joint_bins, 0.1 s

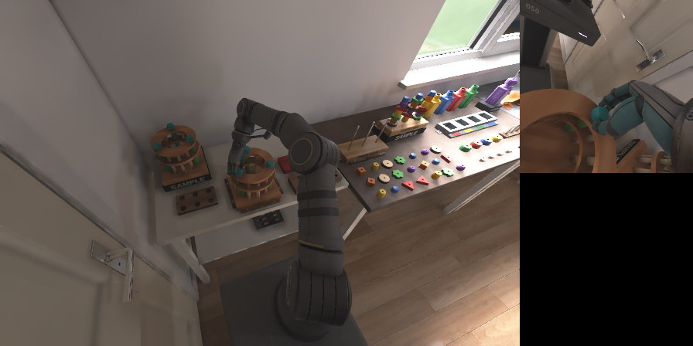R joints 28 57 46 63 -6 92 -120, 501 38 167, 0 0 -100, -64 77 0, 23, tips 12 19 104, 20 55 106, 6 54 106. Torso joints 574. Base. Camera 12 133 742, 61 -22 -76, -34 -94 0

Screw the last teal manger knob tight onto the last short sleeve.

139 116 128 148 140 103 147 18 128 132 127 128 126 127 128 126 127 128 128 128 128
